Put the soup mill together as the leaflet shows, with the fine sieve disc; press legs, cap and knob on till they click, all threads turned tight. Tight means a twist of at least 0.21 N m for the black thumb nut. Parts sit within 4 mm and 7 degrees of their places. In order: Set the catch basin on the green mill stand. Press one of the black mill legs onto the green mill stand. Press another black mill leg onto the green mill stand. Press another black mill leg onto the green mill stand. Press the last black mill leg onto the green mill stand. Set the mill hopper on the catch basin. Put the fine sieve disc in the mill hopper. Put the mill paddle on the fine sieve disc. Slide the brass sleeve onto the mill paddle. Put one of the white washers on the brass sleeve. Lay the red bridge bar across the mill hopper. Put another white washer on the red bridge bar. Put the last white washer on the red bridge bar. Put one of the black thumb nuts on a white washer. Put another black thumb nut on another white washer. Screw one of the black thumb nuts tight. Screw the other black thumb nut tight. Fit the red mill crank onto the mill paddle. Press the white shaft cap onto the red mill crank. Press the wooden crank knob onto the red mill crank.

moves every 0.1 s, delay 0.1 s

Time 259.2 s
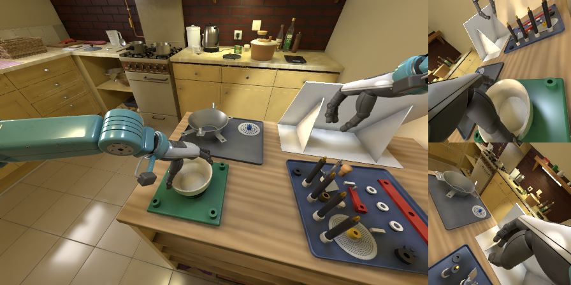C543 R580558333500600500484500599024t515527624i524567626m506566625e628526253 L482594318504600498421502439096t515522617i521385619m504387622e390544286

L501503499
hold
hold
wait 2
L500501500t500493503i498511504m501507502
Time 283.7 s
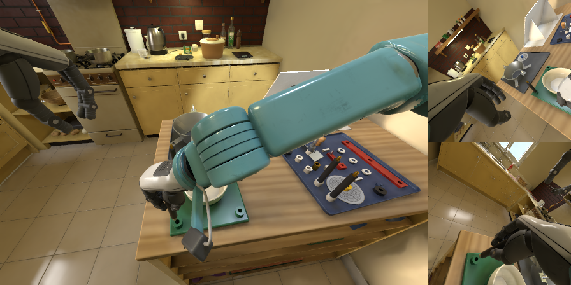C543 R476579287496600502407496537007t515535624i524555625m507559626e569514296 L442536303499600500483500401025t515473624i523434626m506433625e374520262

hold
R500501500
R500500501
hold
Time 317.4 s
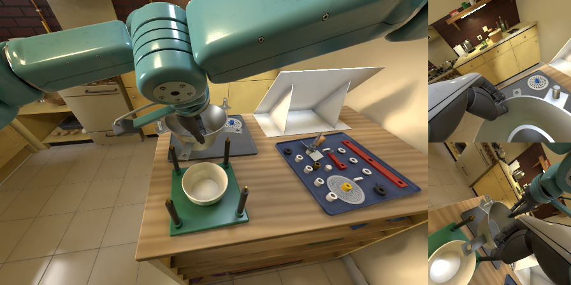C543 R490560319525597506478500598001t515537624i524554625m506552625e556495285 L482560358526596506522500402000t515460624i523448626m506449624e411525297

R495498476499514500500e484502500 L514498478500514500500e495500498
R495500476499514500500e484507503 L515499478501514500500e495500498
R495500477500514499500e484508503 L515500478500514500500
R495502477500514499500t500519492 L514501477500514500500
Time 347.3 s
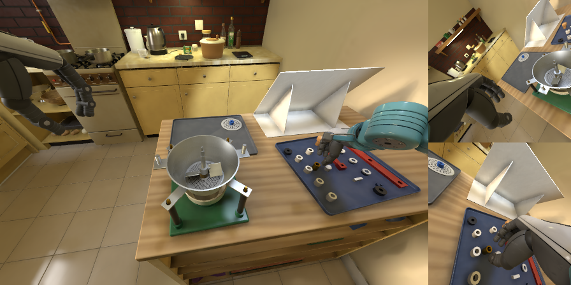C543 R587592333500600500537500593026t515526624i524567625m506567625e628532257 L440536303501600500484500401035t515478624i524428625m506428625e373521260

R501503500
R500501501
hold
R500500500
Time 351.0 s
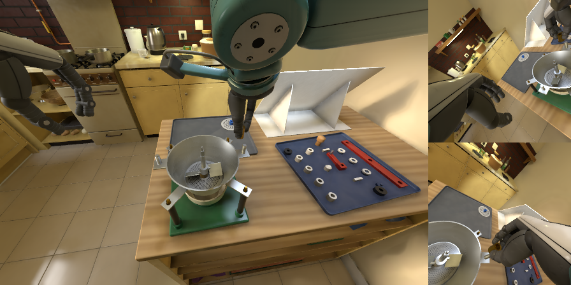C543 R510550315501600499537500593011t515533624i524559625m506558625e576497284 L440536303500600500484500401035t515478624i524428625m506428625e373521260

R455500489
R464506491
R480507495
R493505498
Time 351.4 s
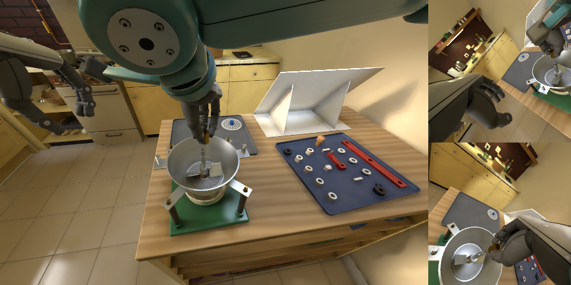C543 R493551311501600499537500593011t515533624i524559625m506558625e557495285 L440536303501600500484500401035t515478624i524428625m506428625e374521260

hold
hold
hold
R500500500
hold
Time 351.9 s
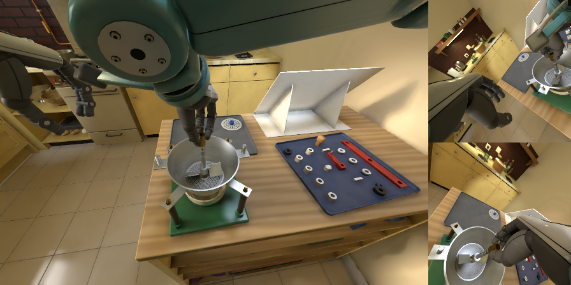C543 R492552311501600499537500593011t515533624i524559625m506558625e555495286 L440536303501600500484500401035t515478624i524428625m506428625e373521260

hold
R501503500502500500500
R501506500503500501500
R501508500
R500510500501500500500
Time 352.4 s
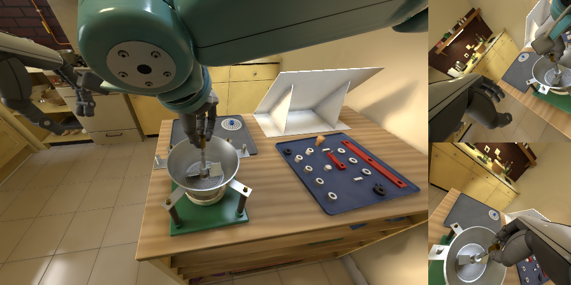C543 R492553311500600502537498593011t515533624i524559625m506558625e555496286 L440536303501600500484500401035t515478624i524428625m506428625e373521260

R500510500t500512496m500496498
R500508500
R500506500
R500505500
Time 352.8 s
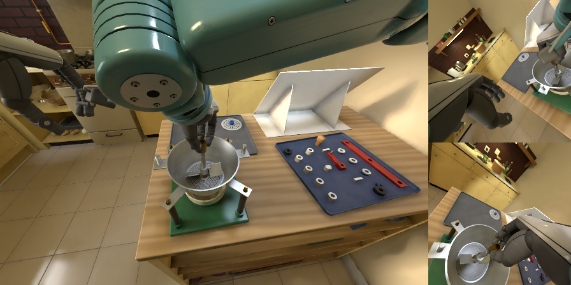C543 R492557311500600503537498593011t515534624i524559625m506558625e555497287 L440536303501600500484500401035t515478624i524428625m506428625e373521260

hold
hold
hold
R500505500
R500510500
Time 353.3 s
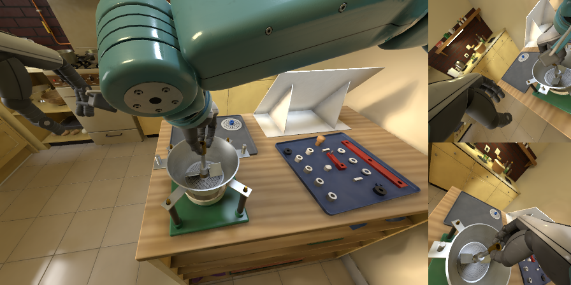C543 R492558311500600502536498593011t515534624i524559625m506559625e555498287 L440536303501600500484500401035t515478624i524428625m506428625e373521260

R500516500e498503502
R500519500
R500522500
R500522500
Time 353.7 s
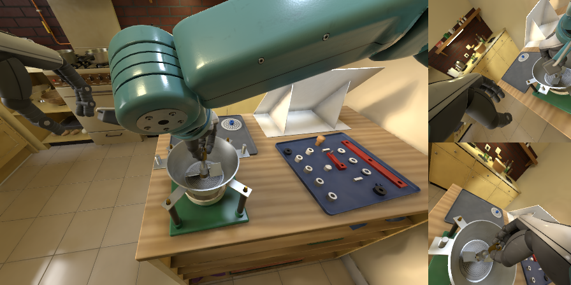C543 R492564311500600503537498593011t515534624i524559625m506559625e554499288 L440536303501600500484500401035t515478624i524428625m506428625e373521260

R500516500
R499508500t500508497i499494498m500496498
R500503500t500503499i499498499m500499499
Rt500499500i500501500m500501500
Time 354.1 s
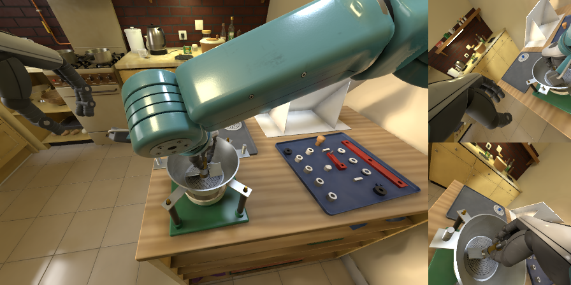C543 R492571311500600502537498593011t514533624i524559625m506559625e553502290 L440536303501600500484500401035t515478624i524428625m506428625e373521260

R500501500i500502500m500502500
Rt500499500i500502500m500502500
Rt500498500i500502500m500502500
Rt500495500i500506500m500506500
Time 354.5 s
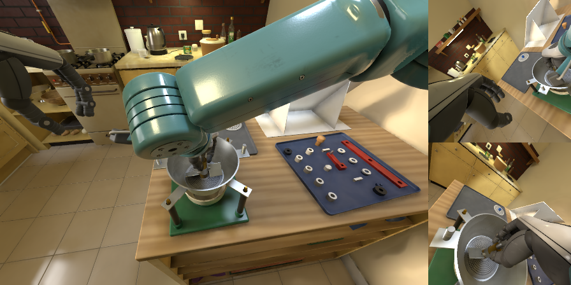C543 R492572311500600503537498593015t514532624i524562625m506561625e552503290 L440536303501600500484500401035t515478624i524428625m506428625e373521260

Rt501495500i500505500
Rt501497500
R500498500
R500489500
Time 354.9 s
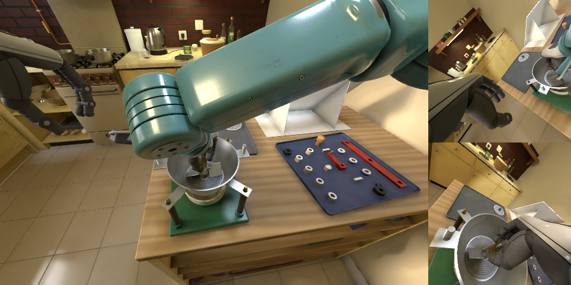C543 R492572311500600502537498593025t515527624i524567625m506566625e552503290 L440536303501600500484500401035t515478624i524428625m506428625e373521260

R500477500
R500466500
R503461501t500498501i499502500m500503500
R518467504499502500500e520485490
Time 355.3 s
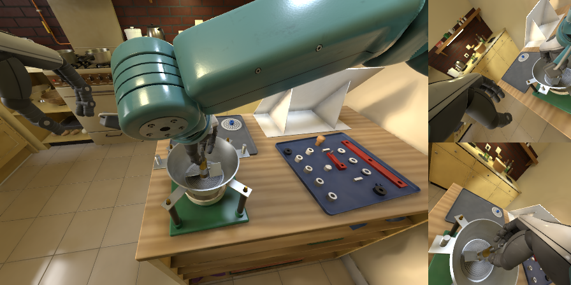C543 R492563311500600503537498593025t515527624i524567625m506567625e554499288 L440536303501600500484500401035t515478624i524428625m506428625e373521260

R535478508499505500500i500502500
R547491510500506500500t500499500
R552501511500506500500
R552508512500506499500
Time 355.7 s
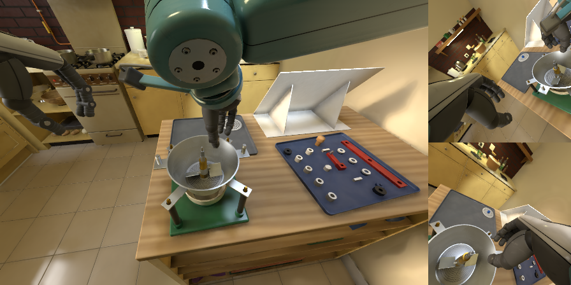C543 R505553314500600502542498591030t515525625i524569625m506569625e567496285 L440536303501600500484500401035t515478624i524428625m506428625e373521260

R551511512500506499500e541508493
R551513511499507500500
R551513511499507500500
R551515511500506500500
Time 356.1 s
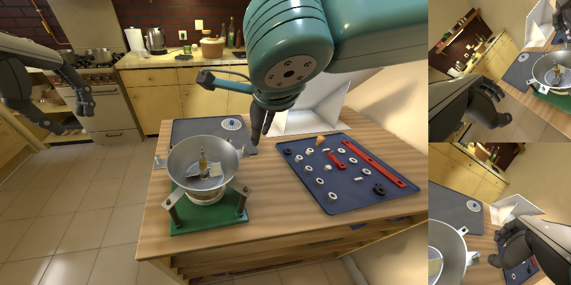C543 R527557319500600502550499587031t515524625i524569625m506570625e586499283 L440536303501600500484500401035t515478624i524428625m506428625e373521260

R550516511500506499500
R549516511500506499500e534515485
R549517511500506500500e532516483
R550518511500506500500e532519482
